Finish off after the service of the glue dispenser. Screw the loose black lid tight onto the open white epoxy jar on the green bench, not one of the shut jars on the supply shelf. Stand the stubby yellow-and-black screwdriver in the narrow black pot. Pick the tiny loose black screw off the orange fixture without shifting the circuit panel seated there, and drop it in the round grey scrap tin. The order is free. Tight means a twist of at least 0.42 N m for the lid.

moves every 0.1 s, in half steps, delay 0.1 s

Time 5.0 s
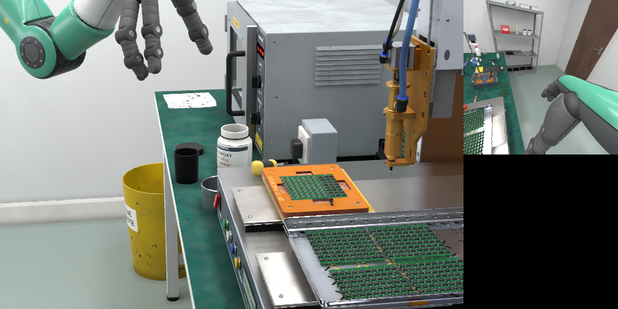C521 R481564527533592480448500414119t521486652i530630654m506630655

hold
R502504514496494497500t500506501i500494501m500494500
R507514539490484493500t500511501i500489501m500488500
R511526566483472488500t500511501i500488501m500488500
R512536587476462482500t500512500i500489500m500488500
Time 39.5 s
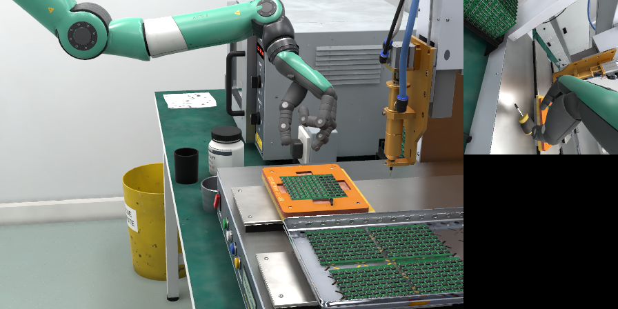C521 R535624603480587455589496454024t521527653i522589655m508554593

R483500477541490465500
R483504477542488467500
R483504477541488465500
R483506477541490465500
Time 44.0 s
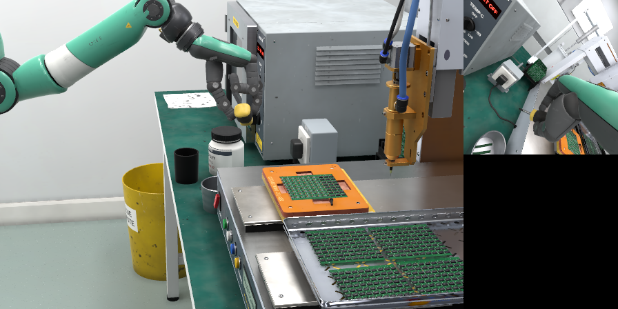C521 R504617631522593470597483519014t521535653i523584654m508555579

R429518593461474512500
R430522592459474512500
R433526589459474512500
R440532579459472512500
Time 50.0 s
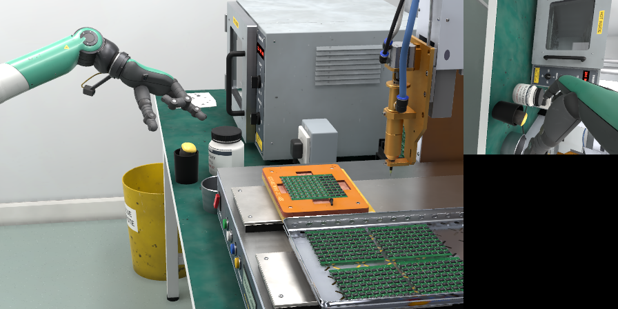C521 R469636671552557436576503565078t522492653i522627654m509554593

R538438434513516494500t499511500i499486501
R548442414515518491500t500510500i500489500
R553452405513516490500t500510500i500491500
R554460402510514489500t500509497i500491495
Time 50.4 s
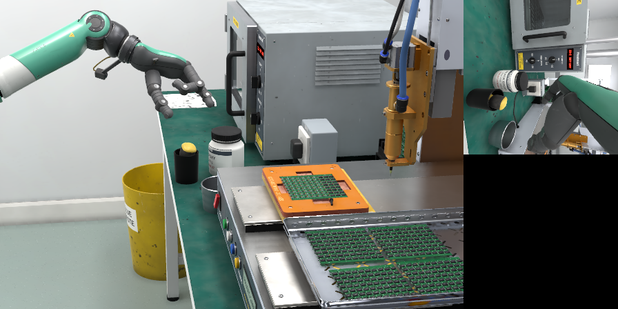C521 R476624658547561437582494556058t521504654i521611655m509554593

R555466399510512489500t501510491i501490490
R556470399508512489500t502510486i503489483
R557476396509510491500t502509484i503489485
R557478396509510491500t501508488i502490491
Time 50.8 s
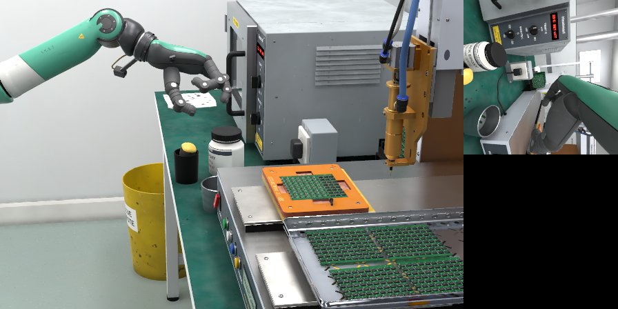C521 R490616633546563438587483546035t523519643i523595641m509554593

R557480396512510492500t501511493i502490497
R557482396513510494500t500512497i501491499
R559484395514510498500t500508499
R559486395519510502500i501495500
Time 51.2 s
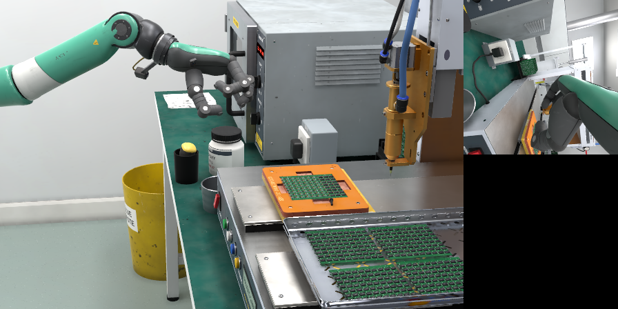C521 R503612610544568441589475537016t524532633i526582635m509554593

R558488393522512505500t500505500i500495500
R560490392526514508500t500497499i500498499
R561492394527514511500t501504497i501492496m500500498
R563494393528516513500t500501500i500499500m500500501
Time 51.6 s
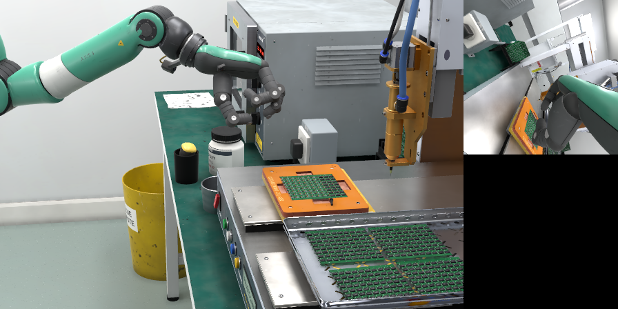C521 R516610587535580451593474524012t524534633i526578635m509554593

R562498392531518514500m500500501
R560504392534518515500t500502501
R562508392536520516500t500503499i500497499m500500499
R557514400536522516500t501509496i502490496m500500496
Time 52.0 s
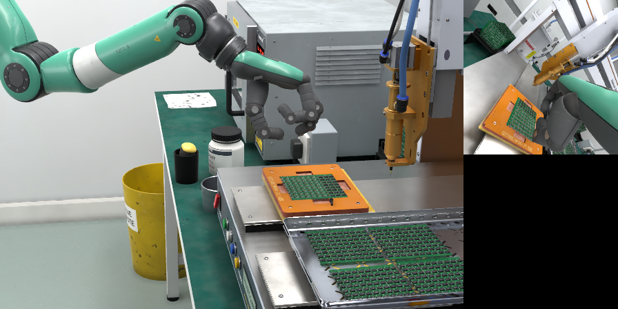C521 R529611564519593468598481505008t524537633i526577635m509554593

R548520418531522514500t500501500i500499500m500500499
R540524430528520513500i499504502m500500501
R533526443527518511500
R523528459524518509500
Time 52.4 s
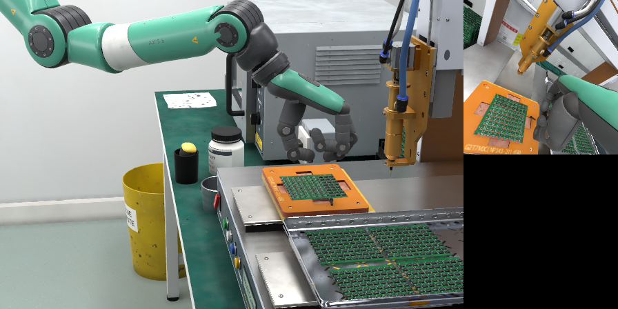C521 R537615548506599488599493488003t525541632i527574634m509554592

R514530478516512506500t500500501i500501500
R508530489
R504522498500502500500
hold
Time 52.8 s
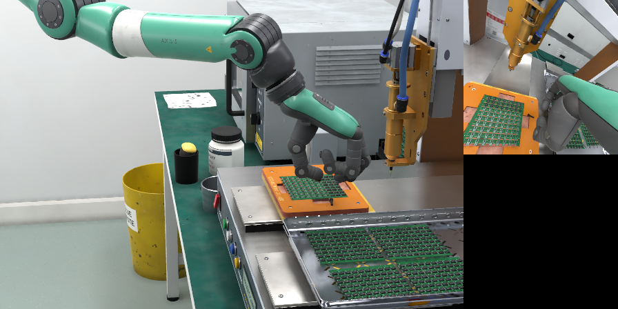C521 R540622542499600500598501479006t524540633i526577635m509554593

R501502502
hold
hold
R504510500504506498500
R510526502505516497500
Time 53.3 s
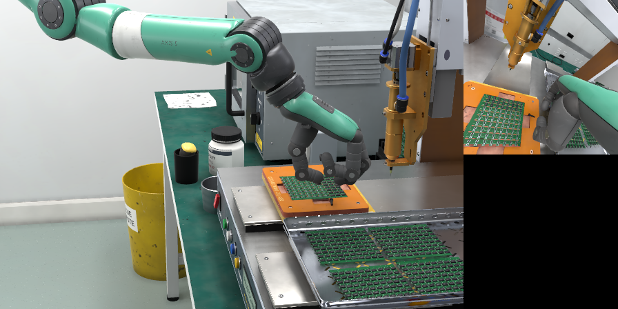C521 R540623542500600500598500479006t524540633i526577635m509554593

R510534502506520499500
R510534502506516499500
R507528501504510498500
R503522501
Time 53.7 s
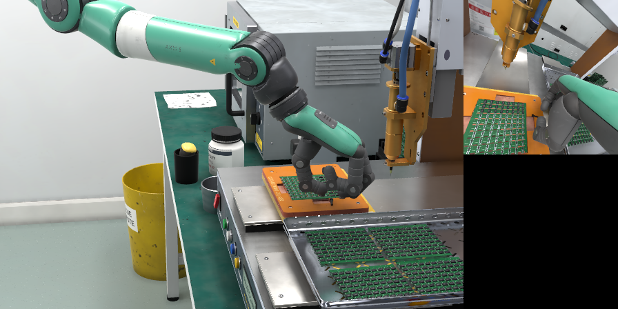C521 R543629542501600505594501467006t524540633i526577635m509554593

R500516500
R500508500
R500504500
hold
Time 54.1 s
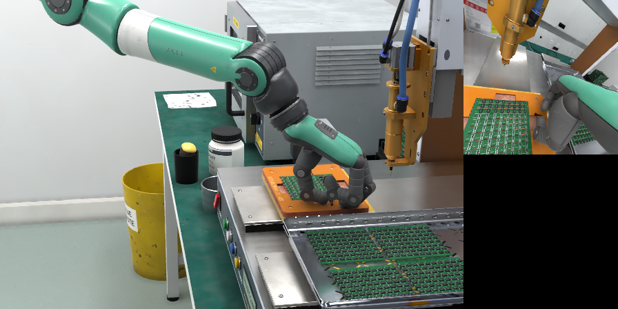C521 R543632542502600505594500465005t524540633i527577635m509554593

hold
Rt500501500i500500501
Rt499505500i500496501
R498506501
Rt500504500i501495500
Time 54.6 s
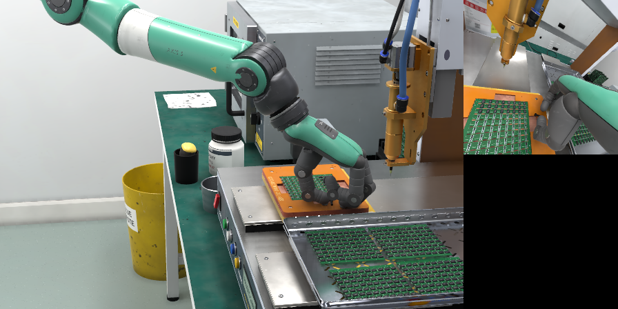C521 R543632542502600505594500465002t524542633i527574635m509554593

Rt500503500i500495500
Rt500503500i500495500
Rt500503500i500496501
Rt500503500i500496501
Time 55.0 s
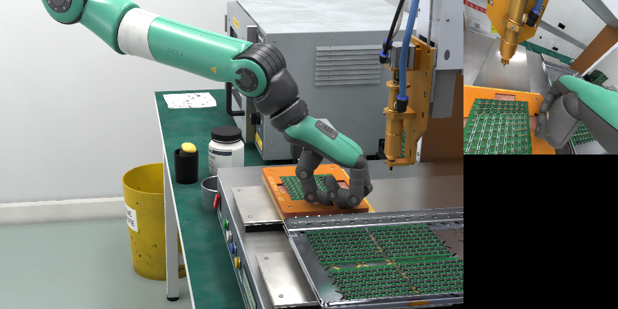C521 R543633542502600505594500465000t524546633i527569635m509554593

Rt500504500
Rt500504500
Rt500501499i500499499
Rt501502498i501497498m500500496
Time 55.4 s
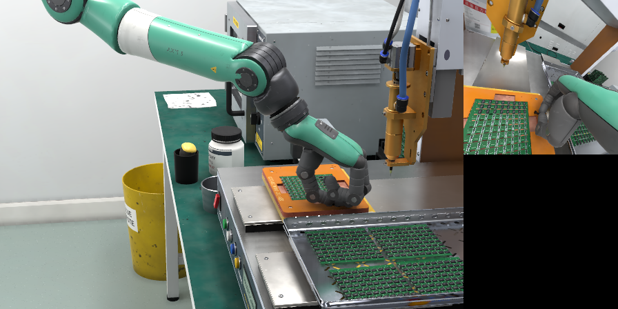C521 R543632542502600505594500465000t524549634i528566636m509554593

hold
Rt501503499i501496499m500500496
Rm500500496
R497504504
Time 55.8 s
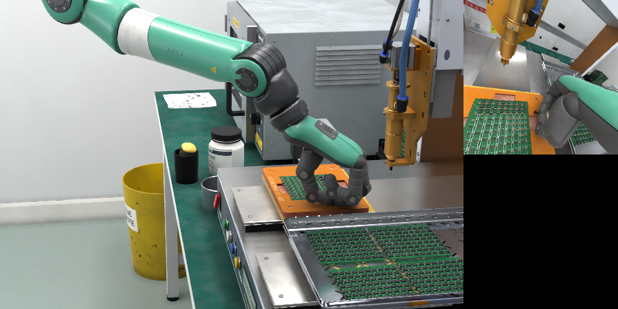C521 R543632542502600505594500465000t524548633i528566635m509555588

Rt500503498m500500496
hold
Rm500500496
R498498501
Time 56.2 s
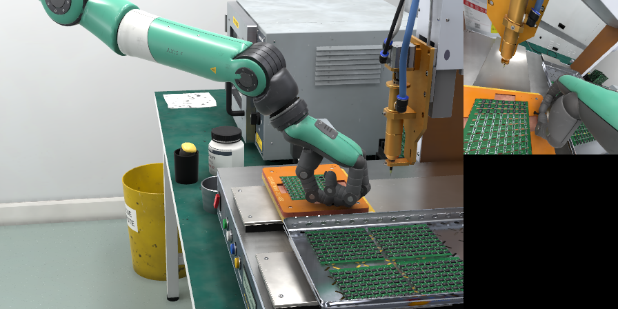C521 R543632542502600505594500465000t524548633i528565635m509555584

R498488501
R498480501
R500478500
R500476500
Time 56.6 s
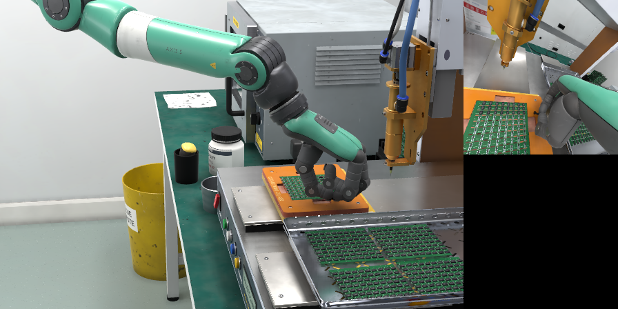C521 R543630542502600505594500465000t524548633i528565636m509555581

R500468500
R500474500
hold
hold
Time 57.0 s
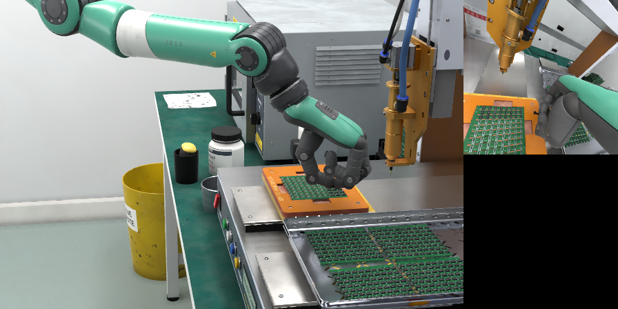C521 R543624542502600505594500465000t524548633i528565636m509555581

R496488506501508493500
R489476514505516487500
R481478526506522480500
R477482535507528472500
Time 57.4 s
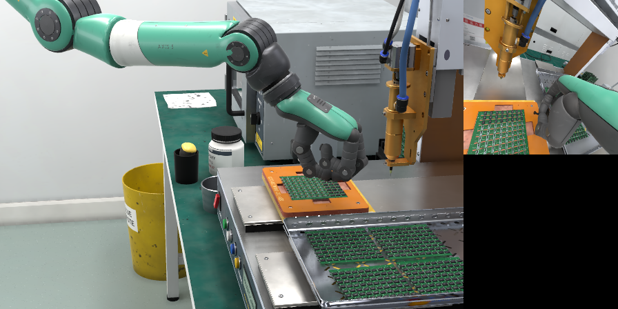C521 R542621544509599507591494458000t524548633i528565636m509555581

R467488547509532467500
R461490558511534462500
R455496570513534461500
R451500578514534460500
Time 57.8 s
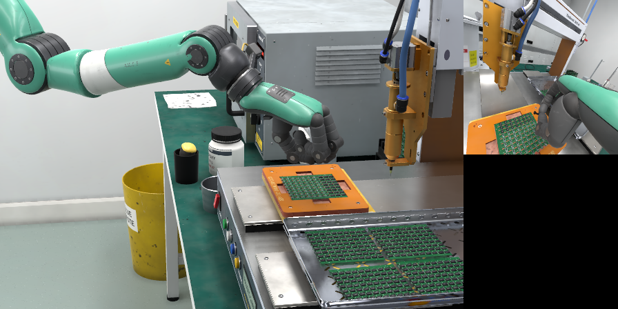C521 R535618556536593508574476436000t524548633i528565636m509555581

R446506587516534459500
R445512594517534461500
R443518600518532463500
R442522602518532467500
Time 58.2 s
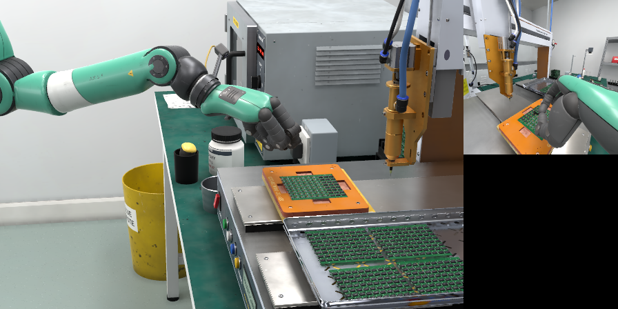C521 R525618575564577505546468417000t524548633i528565636m509555581

R443526604519530475500
R445532605520528486500
R447538604520530495500
R448542602520532500500
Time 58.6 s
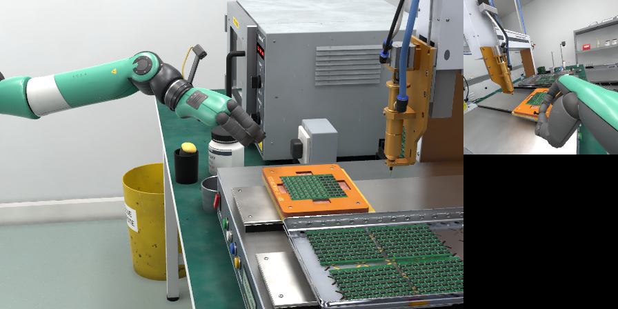C521 R512624597575566499520475405000t524548633i528565636m509555581

R449552599521532501500
R454560595520534504500
R457572587520536504500
R462584580519538502500
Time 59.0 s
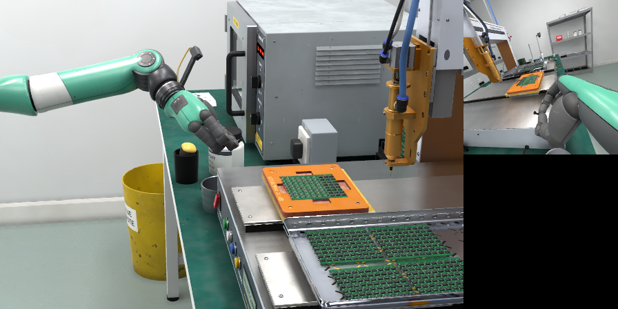C521 R503634615574566491499488401000t524548633i528565636m509555581

R472586562516536501500
R482576537512528501500
R491560519507518501500
R498542510
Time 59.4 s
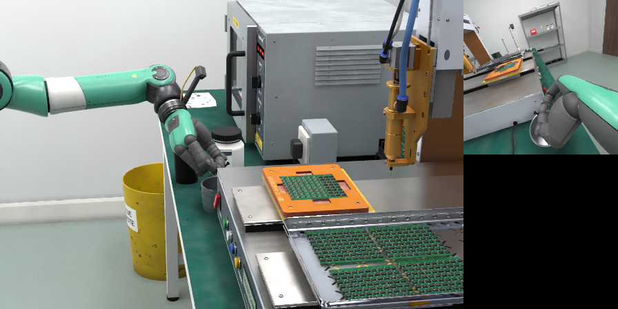C521 R496653628571567478471499404000t524548633i528565636m509555581

R497526504
R498510501
hold
hold
